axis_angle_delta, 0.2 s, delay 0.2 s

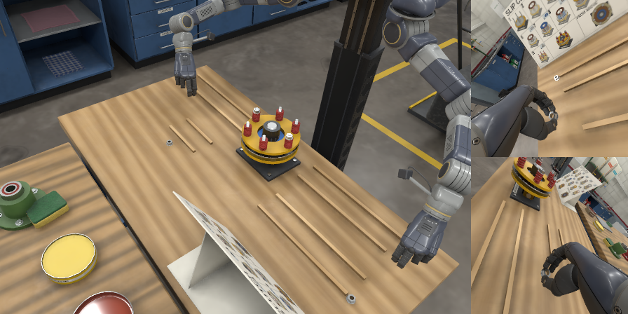R 462 -341 68, 0 0 -100, 60 80 0, 12, tips 16 34 124, 24 62 125, 7 61 125, -10 42 58, -22 42 52. L 564 546 65, 0 1 -100, -100 -6 0, 12, tips 15 -34 123, 23 -62 125, 7 -61 124, -10 -42 58, -22 -41 52. Base. Camera 1248 575 896, -54 -47 -70, -68 73 4

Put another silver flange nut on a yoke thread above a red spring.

right position: 0.6 5.7 5.9; rotation: -0.03 0.01 1.00 3.8; gripper: 0.0; thumb: 0.0 0.5 -0.1; index: 0.0 -0.2 -0.1; middle: 0.0 -0.3 -0.1; ring: 0.0 0.0 0.0; little: 0.1 -0.1 0.1
left position: -4.3 -7.2 5.1; rotation: -0.04 0.00 -1.00 11.0; gripper: 0.0; thumb: 0.0 -0.3 -0.1; index: 0.0 0.2 0.0; middle: 0.0 0.1 -0.1; ring: 0.0 0.1 0.0; little: 0.1 0.1 0.1
base: 0.0 0.0 0.0
